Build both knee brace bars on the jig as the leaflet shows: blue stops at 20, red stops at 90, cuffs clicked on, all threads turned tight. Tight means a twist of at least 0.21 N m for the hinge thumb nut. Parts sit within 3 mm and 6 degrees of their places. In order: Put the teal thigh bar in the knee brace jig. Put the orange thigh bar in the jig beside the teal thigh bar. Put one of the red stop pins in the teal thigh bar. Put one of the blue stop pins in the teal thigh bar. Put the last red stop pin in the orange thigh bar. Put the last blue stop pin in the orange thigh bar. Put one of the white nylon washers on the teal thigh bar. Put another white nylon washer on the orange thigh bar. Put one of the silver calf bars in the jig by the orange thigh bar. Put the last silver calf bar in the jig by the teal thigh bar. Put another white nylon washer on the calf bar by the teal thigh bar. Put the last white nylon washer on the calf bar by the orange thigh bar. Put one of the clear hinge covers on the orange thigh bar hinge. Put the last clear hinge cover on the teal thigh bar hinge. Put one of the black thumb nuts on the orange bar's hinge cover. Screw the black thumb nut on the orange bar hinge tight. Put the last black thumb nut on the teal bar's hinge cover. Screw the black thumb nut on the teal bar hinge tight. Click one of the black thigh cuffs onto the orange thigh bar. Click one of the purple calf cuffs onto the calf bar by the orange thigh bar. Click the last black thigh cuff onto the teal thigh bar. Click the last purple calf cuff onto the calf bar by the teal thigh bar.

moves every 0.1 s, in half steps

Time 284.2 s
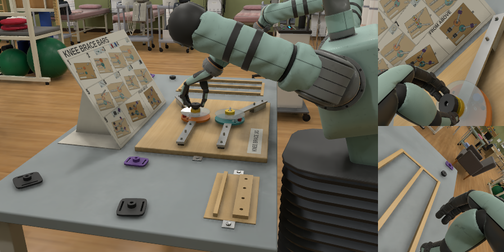C522 R563575640500600500409500541042t513512605i518567605m503567605e653515606 L509587524500600500600500490026t513481605i521442606m505442606e506519455

L501496498500532500500t501490498i499503499m500503498
L501496496500566500500t502483495i499507498m500507497
L501496496500588500500t502479494i499510498m500509497
L501496496500596500500i499511497m500510497
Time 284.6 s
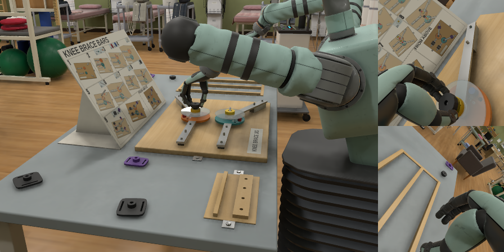C522 R563575640500600500409500541042t513512605i518567605m503567605e653515606 L509587524501600499586499449023t514478604i520442605m505443605e501528443

L501496496500598500500t501479493i498513496m500511496
L501498498502598501500t500480494i498512497m500510497
L501496498502598499500t500482494i498511497m499509497
L501496496502598499500t500484496i499509498m499508498
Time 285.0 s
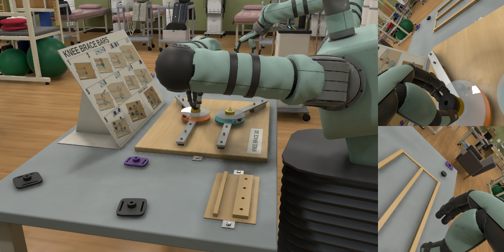C522 R563575640500600500409500541042t513512605i518567605m503567605e653515606 L509587524500600498528498404022t513478604i520443605m505443605e500538429

L501496498502598499500t500487496i499507498m500506498
L499496498501598498500t500489497i499506498m500505498
L501496498501598498500t500491498i499505499m501504499
L502498499501598498500t499493499i499506499
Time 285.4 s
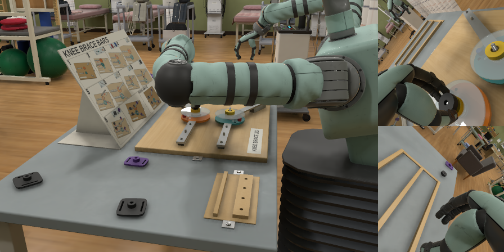C522 R563575640500600500409500541042t513512605i518567605m503567605e653515606 L509587524499600499455499411023t513478604i521442605m505442605e499547432

L501496498501594498500t499491497i499507498m500506498
L501496498501576498500
L503496497501554498500t500491498i499507498
L503496497500528500500t501489497
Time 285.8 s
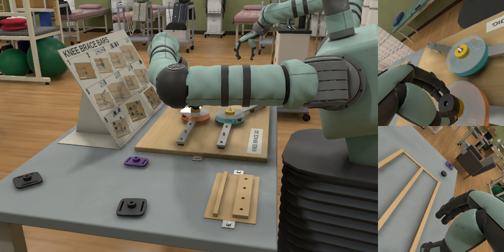C522 R563575640500600500409500541042t513512605i518567605m503567605e653515606 L509587524501600500413501451023t512479604i520443605m505443605e499550443

hold
Lt501488497
L501496496500500500500
hold
Lt501491498i499505499m500505499
Lt500497500i500502500m500502500
L501496496499498502500t500501500i500499500m500499500
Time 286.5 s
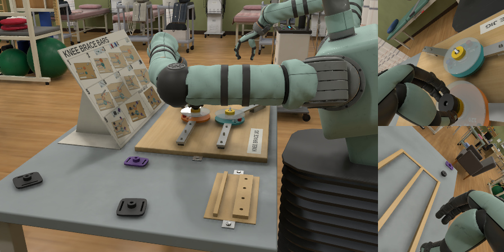C522 R563575640500600500409500541042t513512605i518567605m503567605e653515606 L509587524501600500411500454024t512479604i521443605m505442605e499550444

L501496496499480502500t500501500i500499500m500499500
L501496498500458500500t500502500i500498500m500498500
L501498496500432500500t500502500i500498500m500498500
L501498496500412500500t500502500i500497500
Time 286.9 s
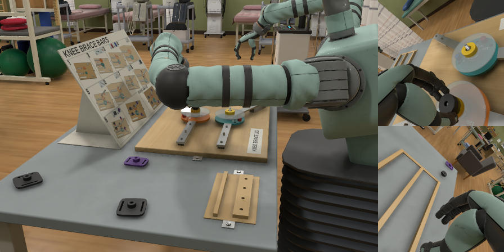C522 R563575640500600500409500541042t513512605i518567605m503567605e653515606 L508587524500600499430499428028t512481604i521440605m505440606e499549437

L501496498502406501500
L502496499502404501500i500499500
L503498497502404501500t501501500m500499500
L503496497502404501500t501501500
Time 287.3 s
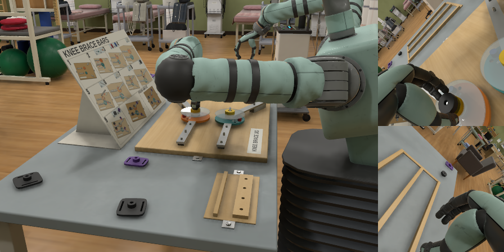C522 R563575640500600500409500541042t513512605i518567605m503567605e653515606 L508588524500600499497499400031t512482604i521438605m505439605e500541428

L502496499502404501500i499500500
L502496499500404500500
L501496498499402502500t500501500
L500496500499402502500
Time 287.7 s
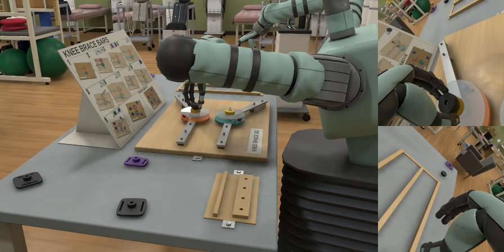C522 R563575640500600500409500541042t513512605i518567605m503567605e653515606 L509587523501600499566499425032t513483604i520438605m505438606e500532435

L502496501499404502500e517442591
L502496499499408504500t500497500i500503500m500503500
L501494496497424503500t500495500i500505500m500506500
L501494496498448501500i500505500
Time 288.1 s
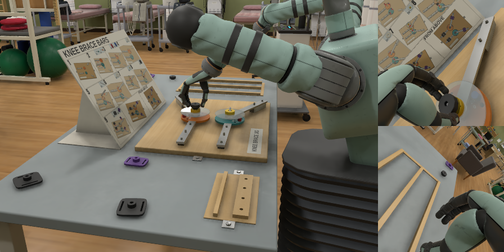C522 R563575640500600500409500541042t513512605i518567605m503567605e653515606 L509587524501600500598499482028t513481604i520441605m505441606e505520453

L501496498499490502500t501500500i500501500m500501500
L501498498499534502500t501492498i500503499m500503498
L501498496498568499500t502483496i499507498m500507497
L501498496500588500500t502477493i499510497m500510496
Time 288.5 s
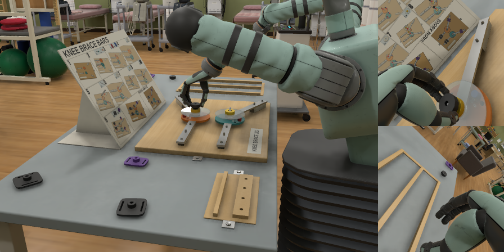C522 R563575640500600500409500541042t513512605i518567605m503567605e653515606 L509587524501600499593499464024t513479604i520442605m505443605e503523448

L501498496502594501500i499510497
L501496496500596500500t501478493i499512497m500511496
L501496498500598500500t500480494m500510497
L501498498502598499500t500481494
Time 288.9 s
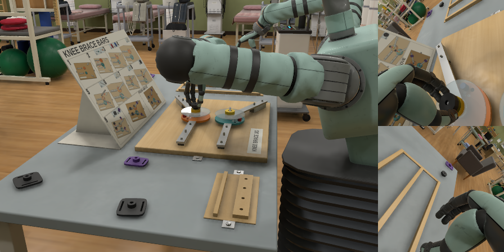C522 R563575640500600500409500541042t513512605i518567605m503567605e653515606 L509587524500600498545499411022t513478604i520442605m505444605e500535431

L501498496502598499500t500483495i498509498m500508497
L501496496502598499500t500487496i498508498m500507497
L501496498501598498500t500490497i499507498m500506498
L501498498501598498500t500492498i499506499m500505499
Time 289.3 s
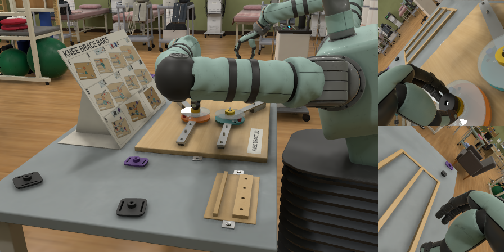C522 R563575640500600500409500541042t513512605i518567605m503567605e653515606 L509587524500600499472499404023t513478604i520442605m505443605e499543429

L501498498501598498500
L501496498501594498500t500493499i499505499m500504499
L503496497502576501500t500498499i500502499m500502499
L503498497502550501500t500501500i501500500m500500499
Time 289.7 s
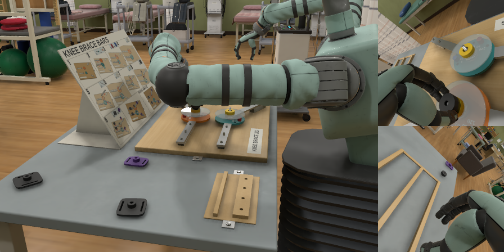C522 R563575640500600500409500541042t513512605i518567605m503567605e653515606 L509587524500600500417500444024t513479604i520442605m505442606e499549441

L501496496500508500500t500501500i500499500m500499500
L501496496498466501500t500501500i500498500m500498500
L501498496498432501500t500502500i500497500m500497500
L501498496500410500500t500503500i500497500m500497500
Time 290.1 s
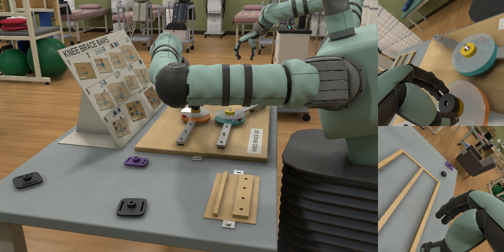C522 R563575640500600500409500541042t513512605i518567605m503567605e653515606 L509587524500600499430499429028t512481604i520440605m505440606e499549437

L501496498502404501500t500502500i500498500
L501496498502402501500t500502500
L502496499502402501500
L502496499502402501500
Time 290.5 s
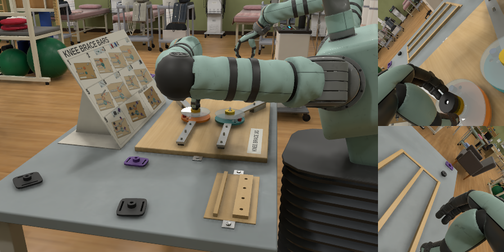C522 R563575640500600500409500541042t513512605i518567605m503567605e653515606 L508588524500600498496498400032t512483604i520438605m505438606e500540428

L502496499502402501500
L504496499502404501500
L502496499502402501500
L502496499501402502500
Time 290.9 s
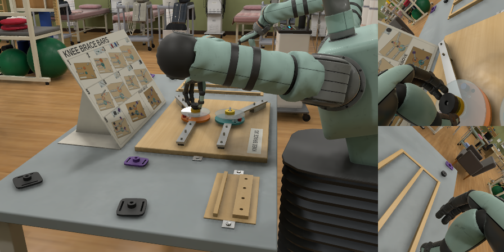C522 R563575640500600500409500541042t513512605i518567605m503567605e653515606 L509588523502600499566498424033t512483604i520438605m505438606e501531435

L502494499499402502500e519440592
L502494499499406502500t500498500i500503500m500503500
L502496499499424504500t500495500i500505500m500506500
L501496498499448502500i500505500
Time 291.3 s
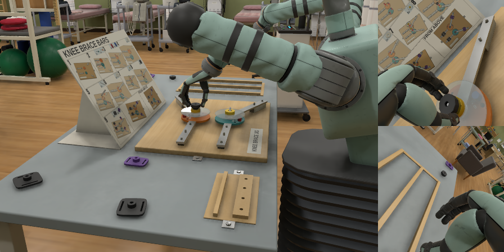C522 R563575640500600500409500541042t513512605i518567605m503567605e653515606 L509587524501600500598499482029t512482604i520440605m505440606e505519453

L501496498499490502500i500504500
L501496496499532502500t501495499i500502499m500502499
L501496496500566500500t502487497i499506498m500506497
L501498496501588498500t502479494i499510497m500509496
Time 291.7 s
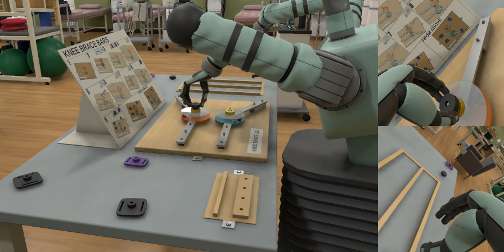C522 R563575640500600500409500541042t513512605i518567605m503567605e653515606 L509587524500600499594499465024t513479604i520442605m505443605e504522449

L501498496502596499500
L501496498502598501500t500479493i498512497m500510496
L501496498502598501500t500480493
L501496498502598499500t499482494i498510497m500509497
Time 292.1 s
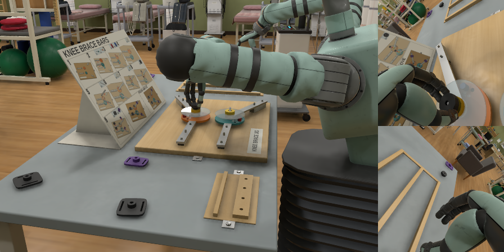C522 R563575640500600500409500541042t513512605i518567605m503567605e653515606 L509587524500600499545499411022t514478604i520443605m505444605e500534431

L501496498502598499500t499484495
L501496498502596499500t499486496i499509498m500507498
L501496498501596498500t499488497i499507499
L501496498501598498500t499489497
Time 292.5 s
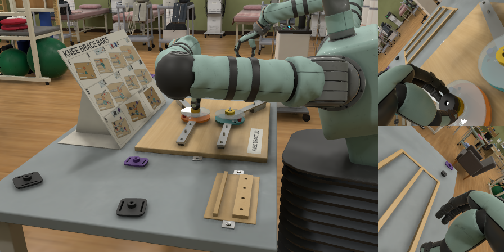C522 R563575640500600500409500541042t513512605i518567605m503567605e653515606 L509587524500600499473499404023t513478604i520442605m505443605e499542429

L501498498502598499500t499490497m500506498
L503496497502594499500t499492498i499506498m500505498
L503496497501576498500t498493498
L502496499500554500500
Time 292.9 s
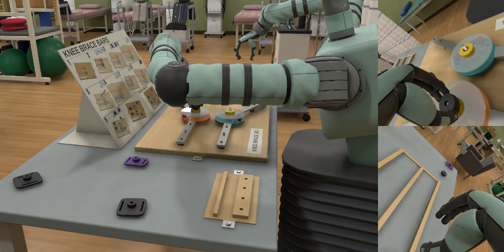C522 R563575640500600500409500541042t513512605i518567605m503567605e653515606 L509587524501600500418501443023t513478604i520442605m505443605e499549441

L501496496500530500500t499490497i499507498m500506498
Lt499485496i499509498m500508498
Lt499483495i499510498m500509497
Lt499482495i499511498
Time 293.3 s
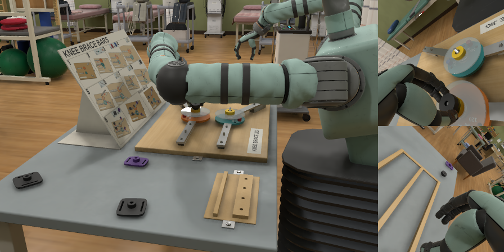C522 R563575640500600500409500541042t513512605i518567605m503567605e653515606 L509587524501600500411501454022t513478604i520443606m505444605e499549444

Lt499487496i499508498m500507497
Lt500496499i500503499m500502499
L501496496499498502500t500501500i500499500m500499500
L501496496499480502500t500501500i500498500
L501498496500458500500t500502500i500498500m500498500
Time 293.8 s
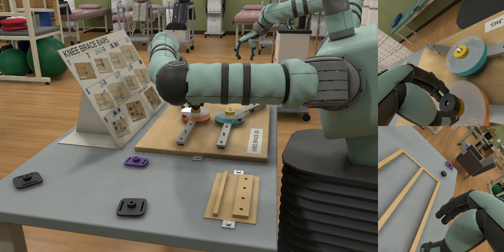C522 R563575640500600500409500541042t513512605i518567605m503567605e653515606 L509587524500600500417500445026t514480604i520440606m505442605e499549443

L501498496500436500500t500502500i500498500m500498500
L501496496500416500500t500503500i500498500m500497500e503478443
L501496496500408500500t500502500
L502496499502408501500
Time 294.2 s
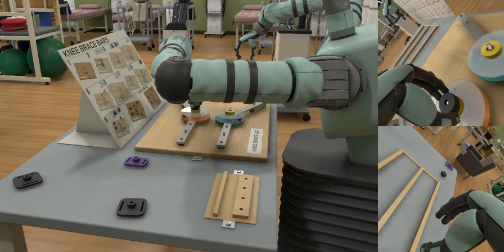C522 R563575640500600500409500541042t513512605i518567605m503567605e653515606 L508587523500600498465499406031t514482604i520438606m505439606e499544431

L502498499502408501500
L502496499502408501500m500499500
L502496499502408501500t499501500
L502496499502408501500
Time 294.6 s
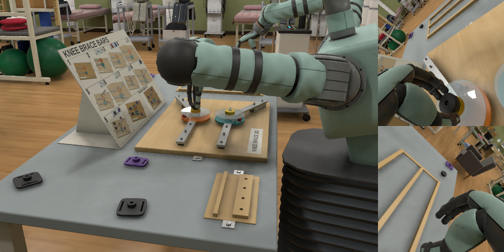C522 R563575640500600500409500541042t513512605i518567605m503567605e653515606 L509588524501600499534498406032t513483604i520438606m505438606e501534429

L502496499502408501500
L502494499501410502500
L502494499501426502500
L502496499499448502500
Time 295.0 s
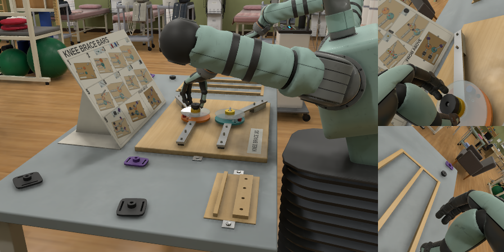C522 R563575640500600500409500541042t513512605i518567605m503567605e653515606 L509587524500600500582500442032t513483604i520438606m505438606e502526440

L501496498499472502500
hold
hold
L503498497t500498501i500504500m501503500
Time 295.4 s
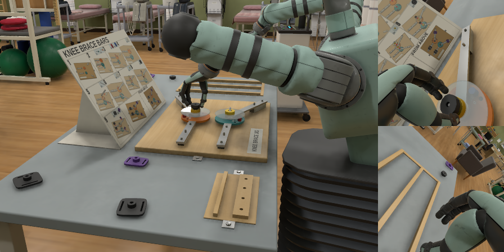C522 R563575640500600500409500541042t513512605i518567605m503567605e653515606 L508587524500600500586500449033t513483604i520438606m505438606e502524444

Lt500496501i500506500m501506500
Lt500495500
Lt500494500i500505500m500506500
Lt500494499i500503499m500502499
Lt501485496i499507498m499506497
Lt502477492i498511496m499509495
Lt502476491i498512496m499510495
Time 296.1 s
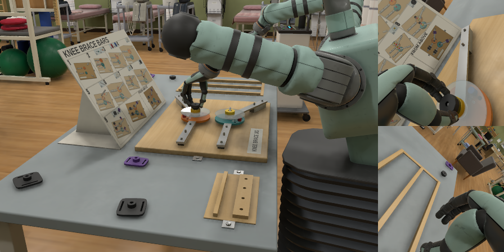C522 R563575640500600500409500541042t513512605i518567605m503567605e653515606 L509587524500600500586500448023t513479605i520444605m505444605e502524444

L501496498500504500500t502476491i498513496m500511496
L501496498501522498500t502476492
L501496498501542498500
L499496496500552500500
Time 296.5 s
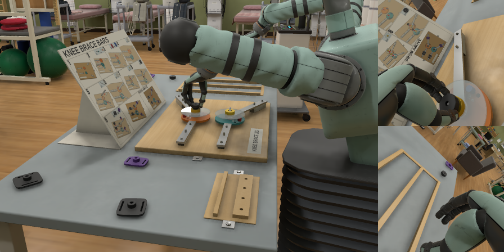C522 R563575640500600500409500541042t513512605i518567605m503567605e653515606 L509587524501600499576499435022t515479604i520444605m505445605e501527439

L501496496502554501500
L502496499502552501500t498476492
L502496499500552500500
L501496496500554500500t496476492
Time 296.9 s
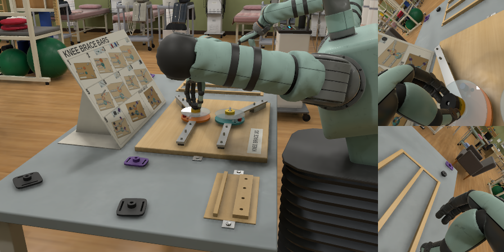C522 R563575640500600500409500541042t513512605i518567605m503567605e653515606 L509587524500600499544499410022t517478605i520443605m505445605e501533431

L501496496501554498500
L503496497501552498500t494476492i499514496m500509497
L505498497502554501500
L505498497502554501500
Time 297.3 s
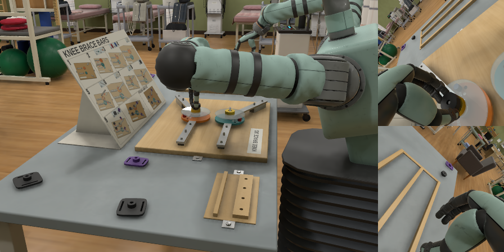C522 R563575640500600500409500541042t513512605i518567605m503567605e653515606 L508587524500600500505500400021t515478605i520442606m505445605e500537427

L505498497500554500500t495478492
L505498497498554499500t495479493m500508497
L505498497498554499500t495480493m500507497
L505498495500554500500t494481493i499514496
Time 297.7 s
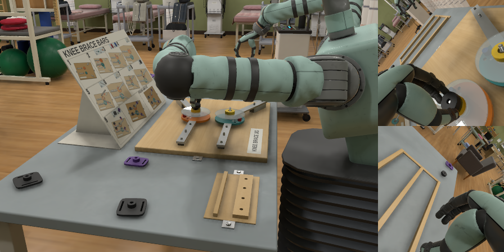C522 R563575640500600500409500541042t513512605i518567605m503567605e653515606 L508587524500600500466500406021t515478605i520442606m505446605e499542430

L508498494500552500500
L508498494500534500500t493482494i499515496m500506498
L505498495t494480493i498516495m501507497
hold
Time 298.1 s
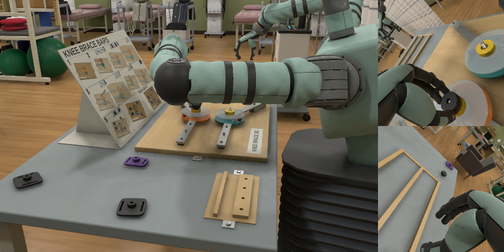C522 R563575640500600500409500541042t513512605i518567605m503567605e653515606 L508587524500600501445501417020t510476604i520442606m505446605e499545433

L506498493
Lt501482494
L501496496500500500500
hold
hold
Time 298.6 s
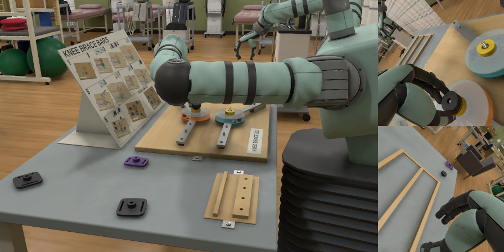C522 R563575640500600500409500541042t513512605i518567605m503567605e653515606 L508587524500600501445501416020t510476604i520442606m505447604e499546433

hold
L503498497
L501498498500500500500
hold
Lt502481494i498516495m500505498
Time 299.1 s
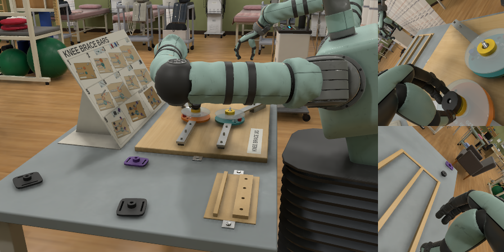C522 R563575640500600500409500541042t513512605i518567605m503567605e653515606 L508587524501600501446501416019t511476604i520442606m505447604e499546433

L503496497
Lt501487496i498511497m500503499
L506496493498504501500t500497500i499502500m500501500
L508498492498498501500t500501500i500499500m500499500
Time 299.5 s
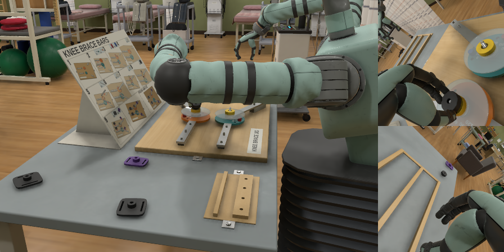C522 R563575640500600500409500541042t513512605i518567605m503567605e653515606 L508587524500600500445500416021t511477604i520441606m505446605e499545433

L508498494498478499500t500501500i500499500m500499500
L506498493498452499500t500501500i500498500m500498500
L504498493500422500500t500502500i500497500m500497500
L503498495500404500500t501505500i500496500m501494500
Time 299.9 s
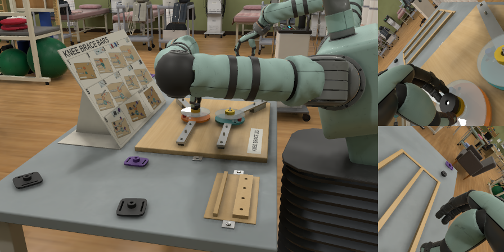C522 R563575640500600500409500541042t513512605i518567605m503567605e653515606 L509587524500600499488499401027t510480604i520438606m505442605e500540429

L503498497500398500500t502505500i500498500m501494500
L502498499500396500500t502503500m500495500
L500496500501396502500t502501500i500501499m500498500
L500494500501402502500
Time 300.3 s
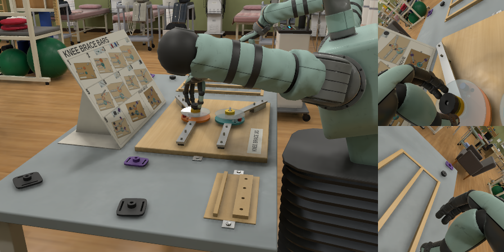C522 R563575640500600500409500541042t513512605i518567605m503567605e653515606 L509588524501600499561499421034t512483604i520437605m506437605e501530433

L502494499501422502500m500501500
L501496498501446504500
L501496498499472502500
hold
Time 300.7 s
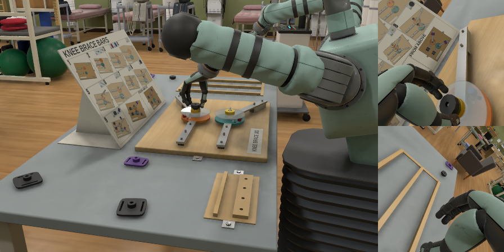C522 R563575640500600500409500541042t513512605i518567605m503567605e653515606 L509587524501600500584499446033t512484604i520438605m506437605e502524443

hold
Lt500496500i500503500m500504500
Lt500495500i500504500m500505500
hold
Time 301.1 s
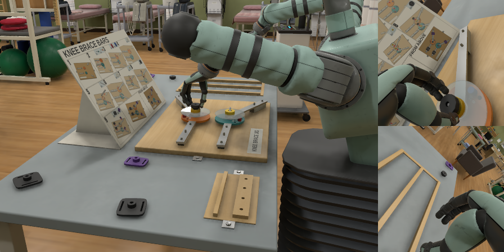C522 R563575640500600500409500541042t513512605i518567605m503567605e653515606 L509587524500600500584499446028t512481604i520441605m506441605e502524443

Lt500501500i500504500m500505500
Li500504500m500505500
Lm500499500
Lt501493499i499501500m500502499
Lt502484497i499505499m500506498
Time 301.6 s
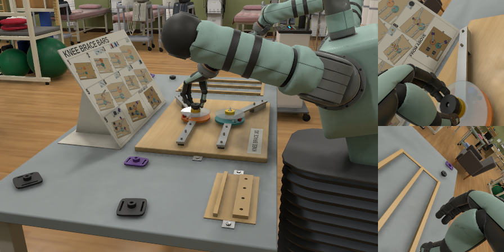C522 R563575640500600500409500541042t513512605i518567605m503567605e653515606 L508587524500600500584499446027t512482604i520443605m506443605e502524443

Lt502479495i498508498m499509497
Lt501484496i499507498m499508497
L501498498500506500500t502483495i499509497m499510496
L501498498500522500500t502482495i499510497
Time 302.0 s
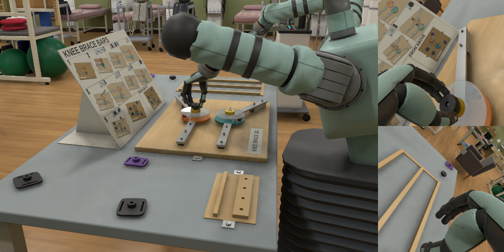C522 R563575640500600500409500541042t513512605i518567605m503567605e653515606 L509587524500600499583499444023t512479604i520444605m505444605e502524442

L501496496502538501500
L501496496502544501500m500509497
L501496498500538500500t500480494i498511497m500509497
L502496499500522500500t498477492i498513496m500509496
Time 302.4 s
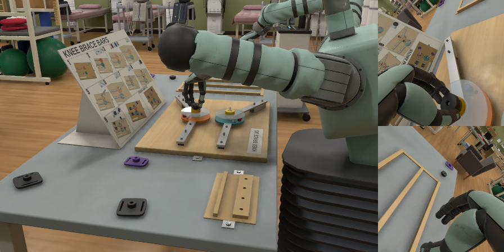C522 R563575640500600500409500541042t513512605i518567605m503567605e653515606 L508587524500600499563499423022t517479604i520443605m505446605e501529435

hold
Lt495477492
hold
L502496499500506500500t494478492
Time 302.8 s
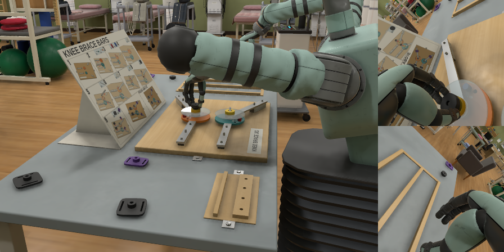C522 R563575640500600500409500541042t513512605i518567605m503567605e653515606 L508587524500600499561500421022t517479604i519443605m504446605e501529435

L502496499500518500500
L502498499502530501500
L503498497502534501500
L502496499500530500500t492478492m501508497
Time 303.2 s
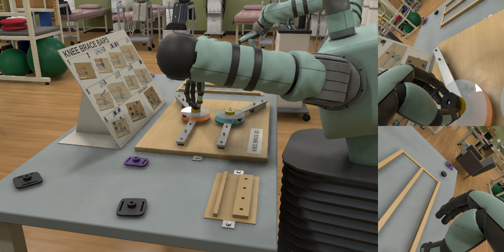C522 R563575640500600500409500541042t513512605i518567605m503567605e653515606 L508587524500600500543500410021t517478604i519442605m504446604e501532431

L502496499501518498500
hold
L504496499500502500500t490478492
Lt497480493i499515496
